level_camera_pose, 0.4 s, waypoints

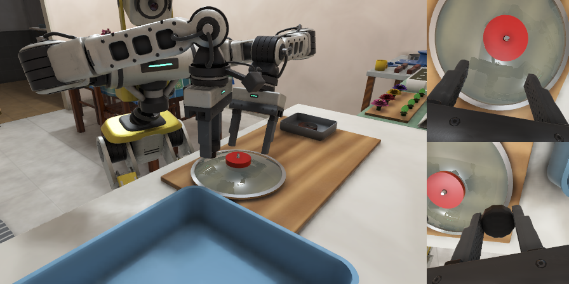R -8 236 497, 0 100 0, -36 0 -93, 36. L 76 278 591, -20 93 -32, -85 0 53, 70. Base. Camera 339, 0 42 91, 100 1 0
R498559374500600500464500407036 L519569398480593468415500553070 B500500500

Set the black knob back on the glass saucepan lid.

R511563387500600500477500403000 L522574403469582452416500554070
